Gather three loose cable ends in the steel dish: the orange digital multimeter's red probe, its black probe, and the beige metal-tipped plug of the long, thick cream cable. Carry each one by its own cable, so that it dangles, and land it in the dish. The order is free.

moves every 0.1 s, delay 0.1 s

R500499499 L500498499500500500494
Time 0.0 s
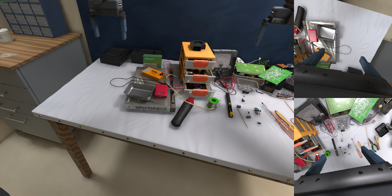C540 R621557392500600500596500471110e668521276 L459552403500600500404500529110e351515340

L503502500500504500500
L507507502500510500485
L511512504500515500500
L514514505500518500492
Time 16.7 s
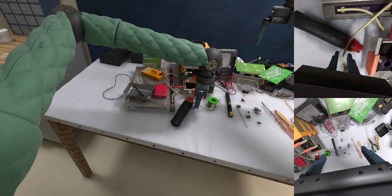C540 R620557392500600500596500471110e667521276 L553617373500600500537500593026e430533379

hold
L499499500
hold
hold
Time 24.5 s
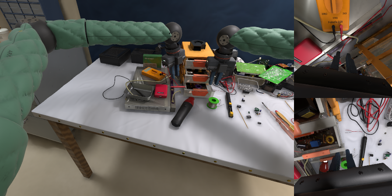C540 R577605397500600500599500490018e656537299 L533605414519598502580483558019e402541375

L500499499
L500499499
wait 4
R500497499
R499497498
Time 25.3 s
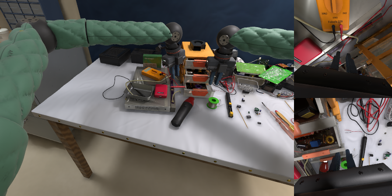C540 R577605397500600500599500490018e656537299 L533605414518598503580484558019e402541375

hold
hold
hold
R500507500 L498509499e504507502
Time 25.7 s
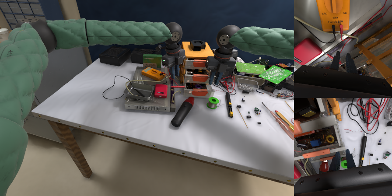C540 R577605397500600500599500490018e656537299 L533605414518598503580484558019e402541375

R500515500 L497518500e503510502
R499520501 L497518500
R499518501 L499511500500500499481
R499513500 L500504499
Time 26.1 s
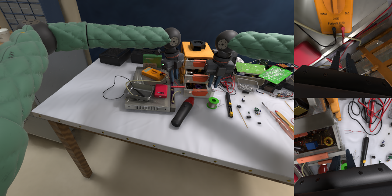C540 R577610398500600500599500490018e655540300 L532611415518598502580484558019e402543375

R500506499
hold
hold
R500499499500500500482
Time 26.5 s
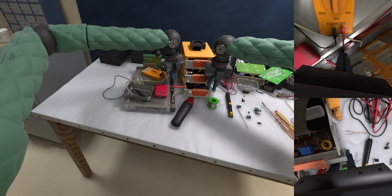C540 R577614398500600500599500490018e655542300 L532612415519598502580483558001e401544375

hold
hold
hold
hold
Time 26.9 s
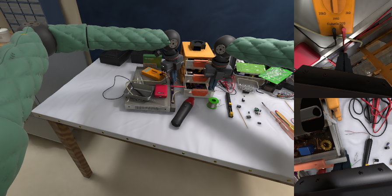C540 R577614398500600500599500490002e655542300 L532612415519598502580483558001e401544375

hold
L499497497499496500500
L498496496497491499500
L498494495495486498500
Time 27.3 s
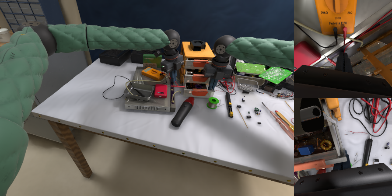C540 R577614398500600500599500490002e655542300 L532612414519598502577484561001e401544375

L498494494494483497500
L498494493494482496500e496502499
L497494493493481496500e496503499
L498495493493482497500
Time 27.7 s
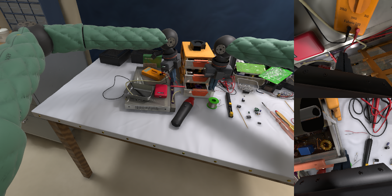C540 R577614398500600500599500490002e655542300 L531610412524597499560486579001e398544374

L498497491493482497500
L498497491494482497500
L497498491494482497500
L498498491494482497500e495506499
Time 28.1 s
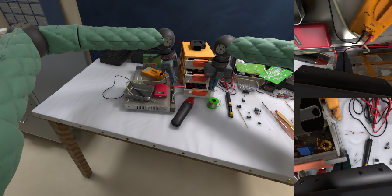C540 R577614398500600500599500490002e655542300 L530609409528596497536492593001e395545373

L498498491493482497500e496504499
L498498491493482496500e494502498
L497499491494483496500e494505498
L497498491495485497500
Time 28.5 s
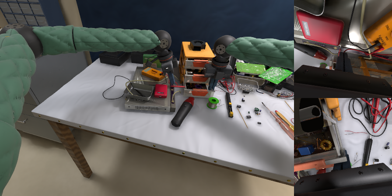C540 R577614398500600500599500490002e655542300 L529609405534594496510501599001e390545371

L498498493495487498500
L499498495497492499500
hold
L500499499
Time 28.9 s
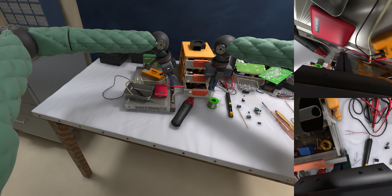C540 R577614398500600500599500490002e655542300 L529609403537593496495506600001e387545370

L500499500500500500500
hold
hold
L500499499
L500503499
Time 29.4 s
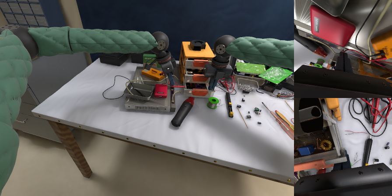C540 R577614398500600500599500490002e655542300 L529609403537593496495506600001e387545370

L500507498
L500508498
L500506499
L500503500
